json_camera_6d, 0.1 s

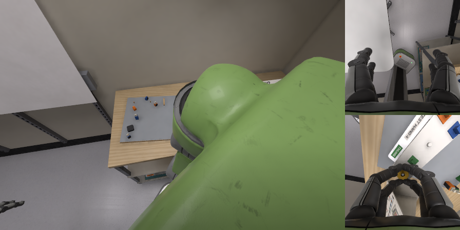R 301 4 799, 0 58 82, -43 -74 52, 0, tips 19 -5 146, 18 5 146, -18 7 145, -18 -4 145. L -581 384 428, 0 57 82, 5 -82 57, 126, tips 18 74 147, 18 -74 147, -18 -74 147, -18 74 147. Base. Head -56 55. Camera 773, 0 -57 -82
{"right": {"position": [0.301, 0.004, 0.799], "rotation": [-0.904, 0.350, -0.245, -0.427, -0.737, 0.523], "gripper": 0.000, "thumb": [0.019, -0.005, 0.146], "index": [0.018, 0.005, 0.146], "middle": [-0.018, 0.007, 0.145], "ring": [-0.018, -0.004, 0.145]}, "left": {"position": [-0.581, 0.384, 0.428], "rotation": [-0.999, -0.040, 0.024, 0.047, -0.821, 0.569], "gripper": 0.126, "thumb": [0.018, 0.074, 0.147], "index": [0.018, -0.074, 0.147], "middle": [-0.018, -0.074, 0.147], "ring": [-0.018, 0.074, 0.147]}, "base": [0.000, 0.000, 0.000], "head": [-0.978, 0.961]}

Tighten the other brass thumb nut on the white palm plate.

{"right": {"position": [0.301, 0.004, 0.799], "rotation": [-0.866, 0.407, -0.290, -0.499, -0.707, 0.500], "gripper": 0.000, "thumb": [0.018, 0.010, 0.139], "index": [0.018, -0.018, 0.133], "middle": [-0.018, -0.015, 0.134], "ring": [-0.018, 0.016, 0.134]}, "left": {"position": [-0.581, 0.384, 0.428], "rotation": [-0.999, -0.041, 0.024, 0.047, -0.820, 0.570], "gripper": 0.126, "thumb": [0.018, 0.074, 0.147], "index": [0.018, -0.074, 0.147], "middle": [-0.018, -0.074, 0.147], "ring": [-0.018, 0.074, 0.147]}, "base": [0.000, 0.000, 0.000], "head": [-0.977, 0.960]}
